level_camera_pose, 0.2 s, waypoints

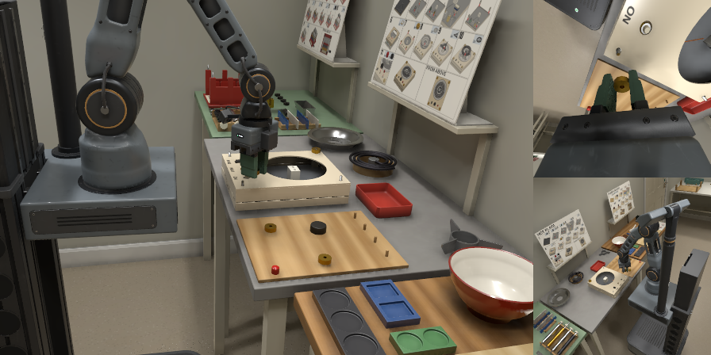R -9 393 956, 1 100 0, 61 0 80, 22. Base. Camera 501, 2 40 92, 100 -5 0
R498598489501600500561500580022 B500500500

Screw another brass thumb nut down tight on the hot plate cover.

R494599492500600500523500597000
